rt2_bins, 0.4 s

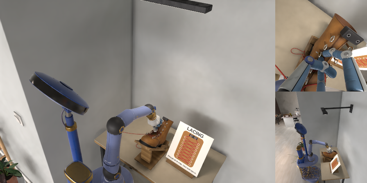R 528 -8 1021, 44 -4 -90, -2 -100 4, 19, tips 0 26 98, 12 6 137, -11 6 137. Base. Camera -517 -618 2174, 65 50 -57, 62 -79 2

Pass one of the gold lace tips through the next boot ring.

0 125 128 134 128 128 128 214 128 128 128 130 129 129 127 128 128 128 128 128
